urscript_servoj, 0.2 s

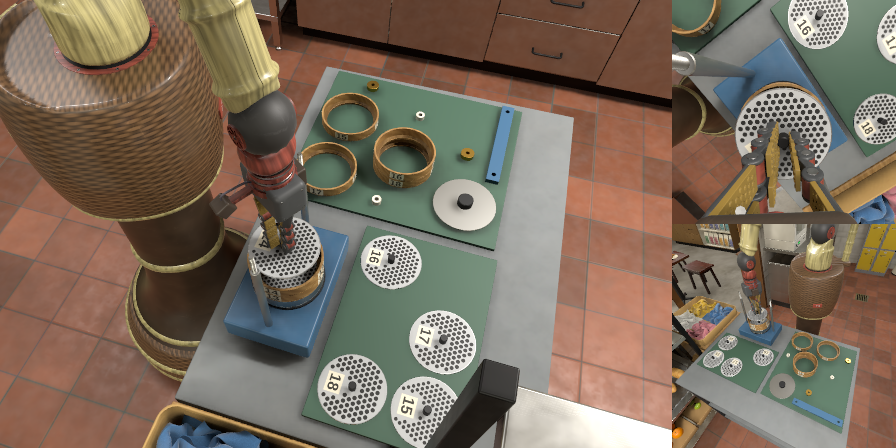R joints 55 23 23 113 1 21 -87, 305 -383 194, 1 0 -100, 52 -85 0, 11. Torso joints 430. Base. Camera 329 -854 959, 7 54 -84, 99 -14 0
servoj([0.9530, 0.4038, 0.3998, 1.9653, 0.0237, 0.3670, -1.5207])
rq_move(233)
set_torso([0.430])
set_base([0.000, 0.000, 0.0000])

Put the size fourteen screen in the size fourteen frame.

servoj([0.9533, 0.4136, 0.4073, 1.9628, 0.0149, 0.3528, -1.5130])
rq_move(255)
set_base([0.000, 0.000, -0.0001])
